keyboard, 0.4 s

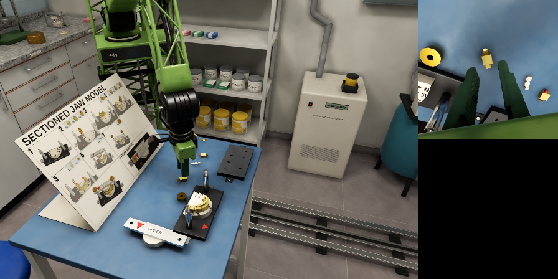R -84 618 709, -1 100 4, -39 -4 92, 28. Base. Camera 1513, 0 57 82, 100 1 0

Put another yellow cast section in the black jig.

> d1 r8 w4 i7 q15 j2
